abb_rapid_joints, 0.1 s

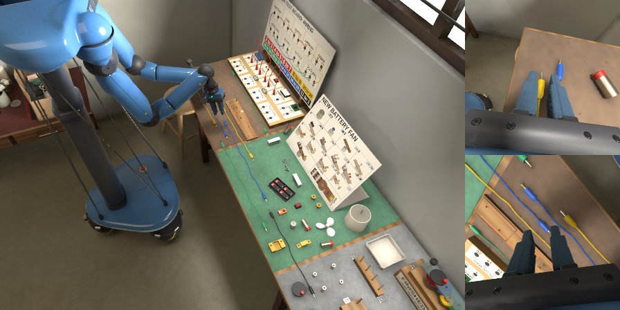R joints -17 12 98 -15 -104 -42, 520 -138 103, 17 -22 -96, -80 54 -26, 25. L joints -23 16 68 -47 -104 -70, 492 213 41, 0 77 -64, 100 1 0, 18. Torso joints 729. Base. Camera 123 -1280 1339, 23 56 -80, 93 -38 0
T_ROB_R: MoveAbsJ [-17.3,11.9,98.1,-15.3,-103.9,-42.2], vmax, fine, tool0;
T_ROB_R: g_MoveTo 25.3;
T_ROB_L: MoveAbsJ [-22.9,16.1,68.2,-46.6,-103.7,-70.2], vmax, fine, tool0;
T_ROB_L: g_MoveTo 18.1;
Set_torso [728.9];
Set_base [0.0,0.0,0.0];

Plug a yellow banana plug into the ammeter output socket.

T_ROB_L: MoveAbsJ [-22.6,16.2,66.3,-46.1,-101.8,-69.7], vmax, fine, tool0;
T_ROB_L: g_MoveTo 14.4;
Set_base [0.1,0.0,0.0];
